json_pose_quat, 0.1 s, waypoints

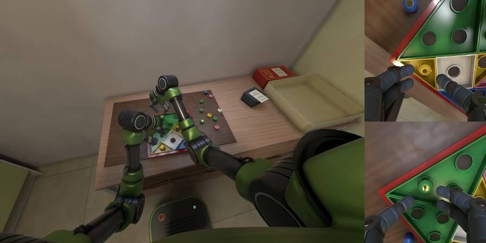R 657 -22 101, 0 0 -100, -48 -88 0, 33, tips 0 -25 145, 12 25 147, -12 24 146. L 459 21 121, 0 0 -100, 52 -85 0, 32, tips 0 25 145, 12 -25 146, -12 -24 147. Base. Camera 106 -19 714, 58 -15 -80, -25 -97 0
{"right": {"position": [0.657, -0.022, 0.101], "rotation": [0.002, 0.969, -0.247, 0.000], "gripper": 0.033, "thumb": [0.000, -0.025, 0.145], "index": [0.012, 0.025, 0.147], "middle": [-0.012, 0.024, 0.146]}, "left": {"position": [0.459, 0.021, 0.121], "rotation": [0.001, 0.962, 0.272, 0.002], "gripper": 0.032, "thumb": [0.000, 0.025, 0.145], "index": [0.012, -0.025, 0.146], "middle": [-0.012, -0.024, 0.147]}, "base": [0.000, 0.000, 0.000]}

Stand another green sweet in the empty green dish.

{"right": {"position": [0.657, -0.020, 0.101], "gripper": 0.032}, "left": {"position": [0.459, 0.023, 0.121], "rotation": [-0.001, 0.963, 0.270, 0.000], "gripper": 0.031, "thumb": [0.000, 0.024, 0.145], "middle": [-0.012, -0.023, 0.146]}, "base": [0.000, -0.024, 0.000]}
